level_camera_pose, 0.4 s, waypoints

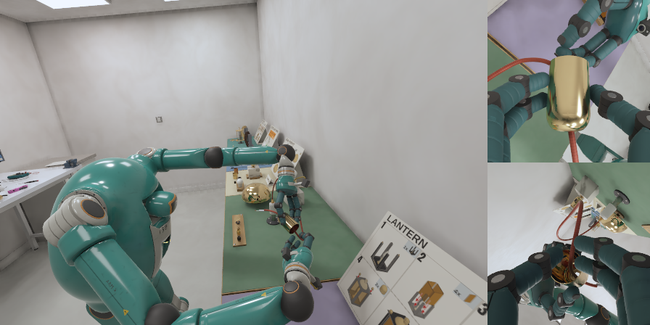R 127 443 570, 25 10 96, -70 70 11, 10, tips 0 -14 145, 12 13 146, -12 13 146. L 107 410 624, -10 79 -60, -65 -51 -56, 37, tips 0 28 146, 12 -26 146, -12 -26 147. Base. Camera 643, -3 30 95, 100 10 0
R532611392525510596430570511010t500500500i500500500m500500500 L527603406490579440435449444037t500500500i500500500m500500500 B500500500

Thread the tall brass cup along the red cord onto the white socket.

R529610383526511596430571511024t500493500i500507500m500507500 L527603406490579440435449444022t500493499i500504499m500505499
